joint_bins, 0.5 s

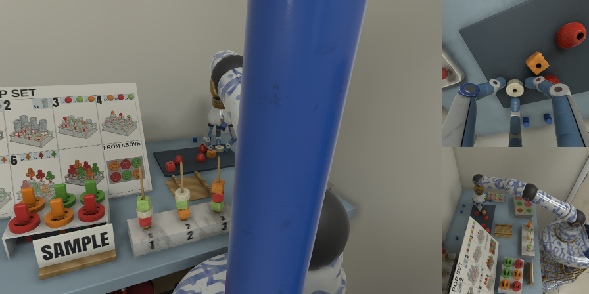R joints 6 61 -25 46 22 72 -65, 682 -177 28, 6 -4 -100, 76 65 2, 38, tips 0 -27 147, 23 14 147, -24 14 147. Torso joints 474. Base. Camera -178 248 438, 82 -41 -40, -43 -90 5

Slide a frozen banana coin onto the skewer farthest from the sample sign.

128 128 128 128 128 128 128 24 128 136 128 122 125 128 134 125 128 128 128 128 128
